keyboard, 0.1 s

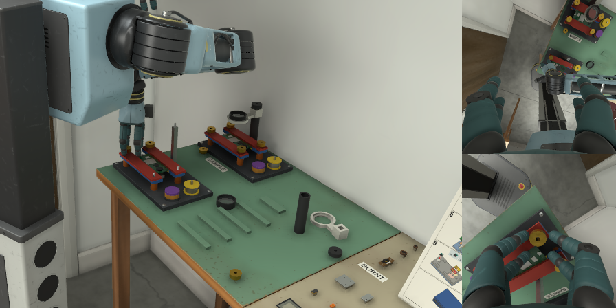R -208 691 1375, 0 100 0, -3 0 100, 29, tips 19 -22 131, 19 23 131, -19 23 131, -19 -22 131. L -232 321 1450, 0 100 0, 86 0 -50, 112, tips 19 66 131, 19 -66 131, -19 -66 131, -19 66 131. Base. Camera 759, 4 45 89, 100 -8 0

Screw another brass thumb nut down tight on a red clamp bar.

R> w1 q4 x7 index 0 -1 0 middle 0 -1 0 ring 0 2 0
